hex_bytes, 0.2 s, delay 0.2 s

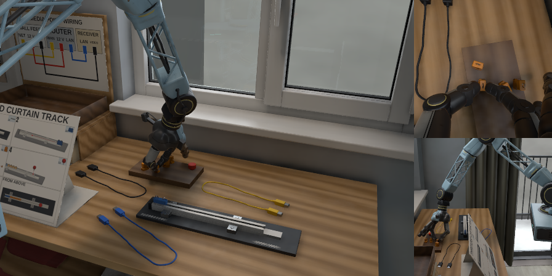R -151 616 1129, -28 92 28, 58 -7 81, 6, tips 0 -17 175, 30 112 167, 0 13 178, -30 109 169. Camera 666, 1 42 91, 100 -1 0

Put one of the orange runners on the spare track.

6FB7DE6B680C8017E7FFF8008008008007B7828800800800800800800
